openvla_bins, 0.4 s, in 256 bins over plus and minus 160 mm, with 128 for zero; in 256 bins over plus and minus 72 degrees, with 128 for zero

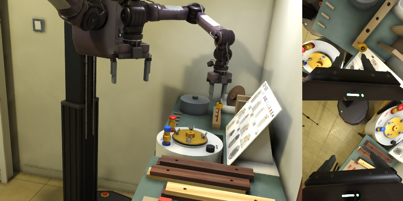R -71 -75 1076, -7 95 31, 88 -9 47, 110. L 319 -19 1525, -7 95 31, 94 -4 33, 55. Base. Camera 1430, 6 -95 -31

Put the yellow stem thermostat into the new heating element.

128 128 128 128 128 128 255 144 126 146 129 107 121 127 128 128 128
